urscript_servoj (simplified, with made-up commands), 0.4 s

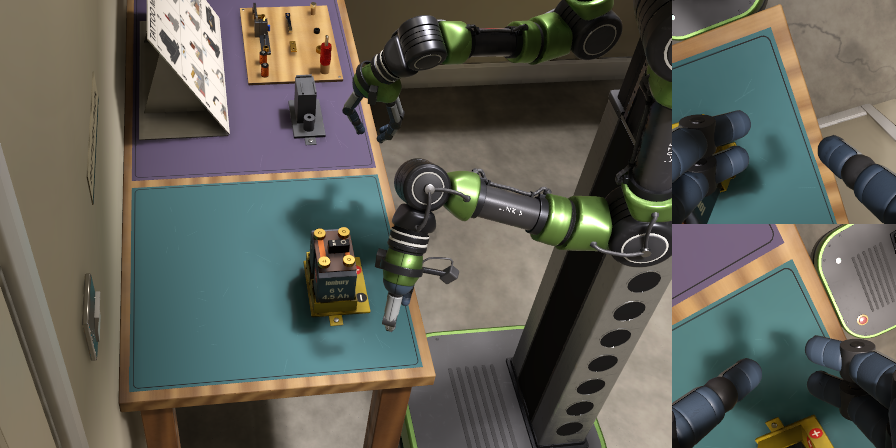R joints -13 -25 127 -23 -69 -143, 358 -198 172, 0 0 -100, -93 38 0, 25, tips 0 -22 146, 12 21 146, -12 21 146. L joints -11 -14 118 -39 -93 -109, 390 230 172, 0 0 -100, 41 91 0, 39, tips 0 29 146, 12 -28 146, -12 -28 147. Torso joints 829. Base. Camera 677 1080 1365, -14 -65 -75, -99 14 6
right: servoj([-0.2263, -0.4389, 2.2089, -0.4067, -1.2016, -2.4894])
right: rq_move(204)
right: set_thumb([0.000, -0.022, 0.146])
right: set_index([0.012, 0.021, 0.146])
right: set_middle([-0.012, 0.021, 0.146])
left: servoj([-0.1936, -0.2458, 2.0657, -0.6747, -1.6229, -1.9036])
left: rq_move(176)
left: set_thumb([0.000, 0.029, 0.146])
left: set_index([0.012, -0.028, 0.146])
left: set_middle([-0.012, -0.028, 0.147])
set_torso([0.829])
set_base([0.000, 0.000, 0.0000])

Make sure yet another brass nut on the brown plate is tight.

halt
